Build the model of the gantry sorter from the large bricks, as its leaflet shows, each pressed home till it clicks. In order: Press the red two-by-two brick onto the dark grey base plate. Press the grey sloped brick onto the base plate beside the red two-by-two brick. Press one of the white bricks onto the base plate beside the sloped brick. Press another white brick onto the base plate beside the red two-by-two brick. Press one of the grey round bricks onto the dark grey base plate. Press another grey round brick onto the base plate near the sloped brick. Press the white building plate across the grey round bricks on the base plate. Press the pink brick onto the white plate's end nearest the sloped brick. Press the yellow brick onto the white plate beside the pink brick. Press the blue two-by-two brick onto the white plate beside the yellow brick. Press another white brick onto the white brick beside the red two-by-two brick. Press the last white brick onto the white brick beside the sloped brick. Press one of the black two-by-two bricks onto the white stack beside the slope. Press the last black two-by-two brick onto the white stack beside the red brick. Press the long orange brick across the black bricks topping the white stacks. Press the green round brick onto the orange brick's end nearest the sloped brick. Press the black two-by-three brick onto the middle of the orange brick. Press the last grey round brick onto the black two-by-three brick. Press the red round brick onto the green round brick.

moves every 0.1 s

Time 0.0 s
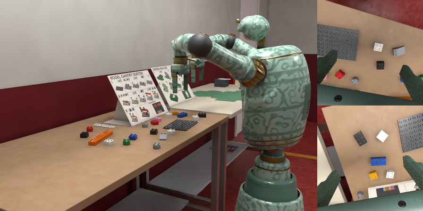C511 R556560723499600501451500413110e613503768 L526562641499600500451500413110e539507569

hold
R501497500 L501497500
R501492499e502493498 L501492499e501495499
R501485499e503485497 L501486499e502489499
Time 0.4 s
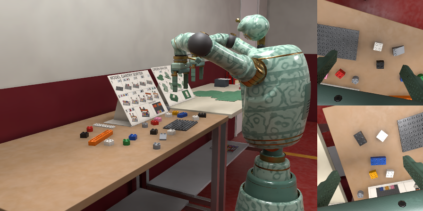C511 R556558723500600501451500413110e614502768 L526559641500600500451500413110e539506569

R502479499e504480496 L501480499e502483499
R502475499500500501500e505477495 L502475500500500501500e503479500
R501473500e505475494 L501473500e504478500
R500476500e504477494 L500475500e504479500
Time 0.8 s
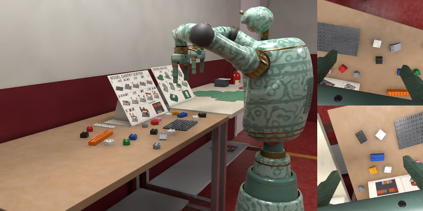C511 R556548723499600501451500413110e616492766 L526550641499600501452500413110e540497569

R500480500e503480495 L500480500e503481500
R500483500e502482496 L501483500e502483500
R500481500e502481496 L501481500e502482500
R501479500e502480496 L500479500e503480500
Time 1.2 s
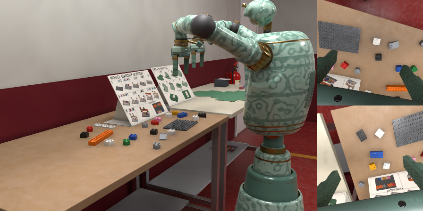C511 R556539723499600501451500413110e617484764 L526540641499600501451500413110e541489569

R501481500e502480496 L500481500e502481500
R500480500e502480496 L500480500e502481500
R500480500e502480496 L500479500e502480500
R500480500e502480496 L501480500e502480500
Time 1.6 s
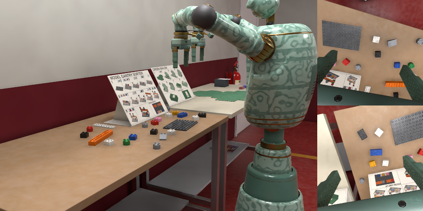C511 R556530723499600501451500413110e618475762 L526531641499600501452500413110e542481570

R500480500e501480496 L500480500e502481500
R500480500e501480496 L500480500e502481500
R500483500e501481497 L500483500e501482500
R500487500500500499500e500483498 L500487500e500484500
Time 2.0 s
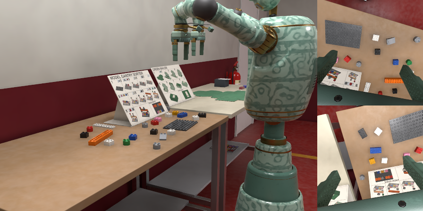C511 R556522723499600501451500413110e619466761 L526524641499600501451500413110e543472570

L500493500500500499500
R500498500 L500498500
hold
hold
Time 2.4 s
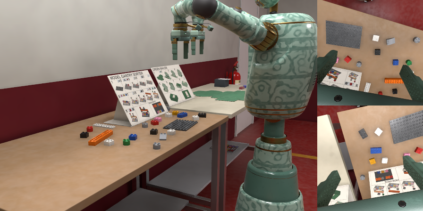C511 R555522723500600501451501413110e618464760 L526523641500600500451500413110e543470570

hold
R502500500499500500500
R505509499495501499500
R509519499491501497500
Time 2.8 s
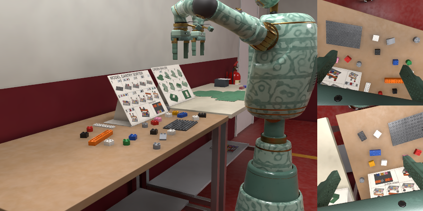C511 R557525723501600496451497413110e619466762 L526523641500600501451500413110e543470570

R516529504489501495500
R523535509488501495500
R528538512488501495500
R531538515490502496500
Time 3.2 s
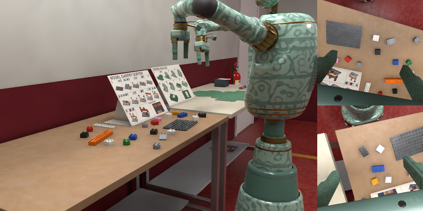C511 R567540727508597479449486415110e625478772 L526523641500600501451500413110e543470570

R534538516492502496500
R536537516493501496500
R536536515493501497500
R537535514494501497500
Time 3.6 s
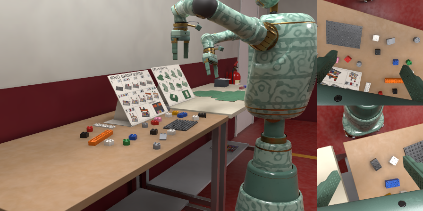C511 R580554733511594469446480418110e639489782 L526523641500600501451500413110e543470570

R539535513495501497500
R539534511496501497500
R540534510497501497500
R541534508497501498500
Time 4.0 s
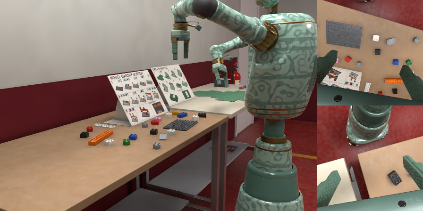C511 R599572738515591462444476421110e653498786 L526523641500600501451500413110e543470570

R541534506497501498500
R541534505497501498500
R541534503498501498500
R541534501499501497500
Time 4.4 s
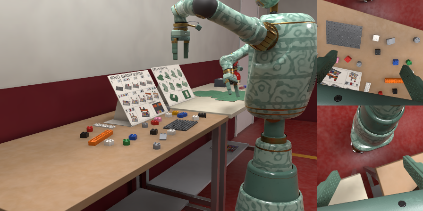C511 R617587740517589458442475422110e667504787 L526523641500600501451500413110e543470570

R542534499499501498500e523509498
R541534498499502498500e522507498
R541534496499502498500
R541535495 L499501499
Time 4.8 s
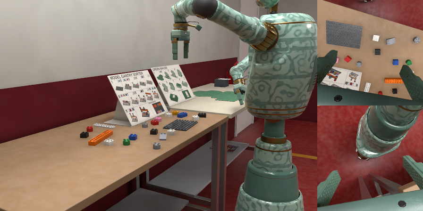C511 R635602739519588456440475424110e677508786 L526523641500600501451500413110e543470570

R540535493500501498500 L494508497500501500500
R539535491 L488516495500503500500
R538536489501501498500 L484521494500504500500
R537536488501502498500e506518495 L482524493500504501500
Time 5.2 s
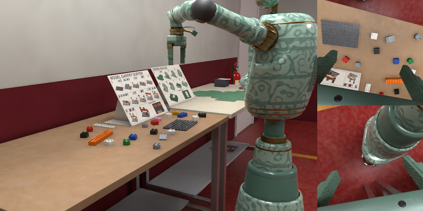C511 R652618734521587456438477425110e681513785 L520530639500600500448500415110e542474569

R536536486501502498500e503520495 L481526492500505501500
R536537485 L480527492500505500500
R534538484502501499500e500525492 L479528491500505500500
R532538483503501498500e500529489 L479528491500505500500
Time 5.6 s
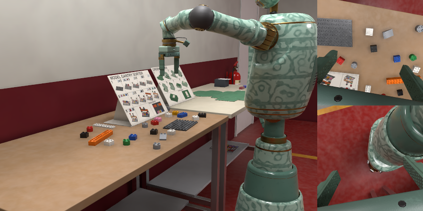C511 R666633728522587457437479426110e681523782 L512541636500600500442500418110e540481569

R530539481504502498500e497531488 L479528491500505501500
R529541481504502499500 L479528491500504501500
R527542481504501499500 L478528492500504501500
R524542480505501499500 L478527492500505501500
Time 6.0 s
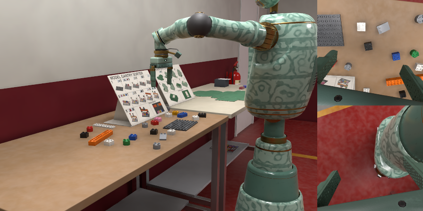C511 R680653718524589461434485426110e679538775 L502555632500600500436500423110e538488569

R521544480506502498500 L479527492500505501500
R520546481507502498500 L479528492500505501500
R517548484508501499500 L479528492500505500500
R514549487510501498500 L479527492500505500500
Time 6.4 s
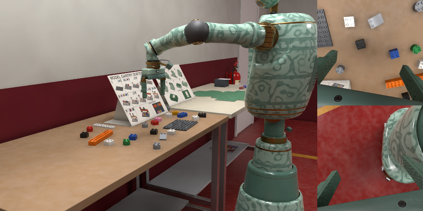C511 R688673710525592469432494427110e679555761 L492567629500600500430500428110e536494572

R510551493513502498500 L479526492501505501500
R508550499515502498500 L480526492501504501500
R506541506515502498500 L482523493500504501500
R504530512515502499500 L484521494500504501500
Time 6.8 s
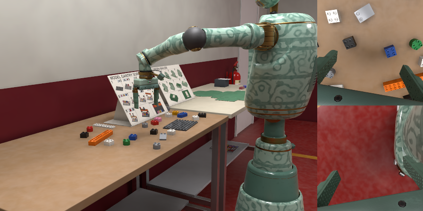C511 R691693709528595487430511430110e677570740 L484578625500600500426500433110e534501577

R503520516513501499500 L486518496500503501500
R502514515510501499500 L489514497500502501500
R500507510506500499500 L494508498
R500502503503500500500 L498502499
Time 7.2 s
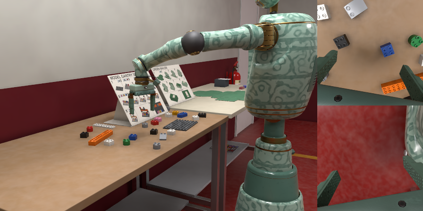C511 R691697714529596499429521432110e675574729 L480583624499600500424500435110e533505580

hold
hold
hold
hold
B500497496
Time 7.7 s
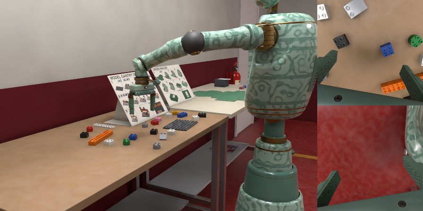C511 R691698714529596499429521432110e675574729 L480583624499600500424499435110e534505580

B501487486
L501499502 B501473472
B501462460
B501455453
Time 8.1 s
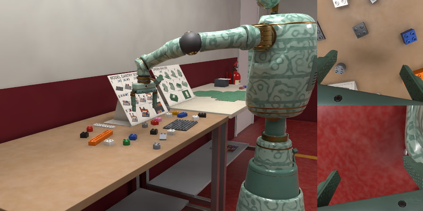C511 R701697719529596497424521438110e686574736 L483583646499600501419500441110e533505598

B501454451
B501458455
B501467464
B501479478
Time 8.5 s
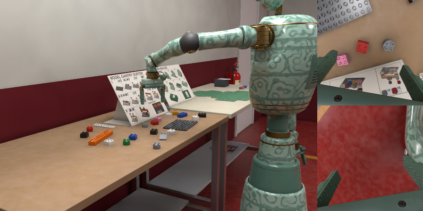C511 R718698727528596493417520448110e705574745 L493583683499600500412499452110e536505628

hold
hold
hold
hold
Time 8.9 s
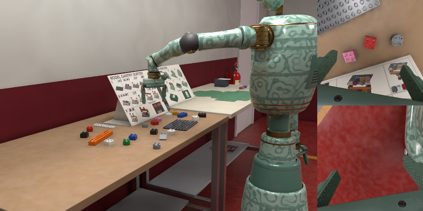C511 R719697728528596493416521450110e707574746 L494583686499600500412499453110e536505632

hold
hold
hold
hold
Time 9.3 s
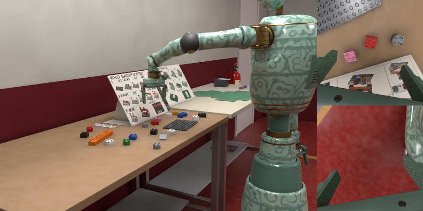C511 R720698728528596493416521450110e707574746 L494583687499600501412499453110e536505632

hold
hold
L501512499500500500460
L502524498500500499460
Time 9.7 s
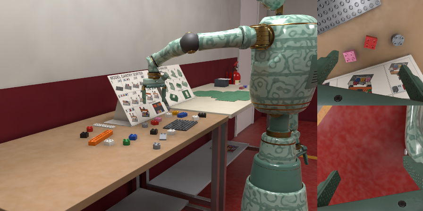C511 R720698728528596493416521450110e707574746 L494585686499600501412499453090e536506632

L502526498499500499460
L501522500500500500476
L501513500
hold
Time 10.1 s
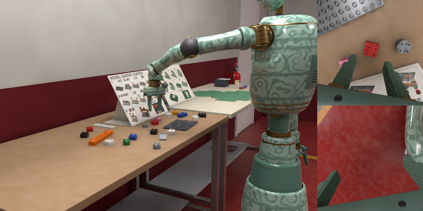C511 R720698728528596493416521450110e707574746 L495594686500600500412500453046e537511634

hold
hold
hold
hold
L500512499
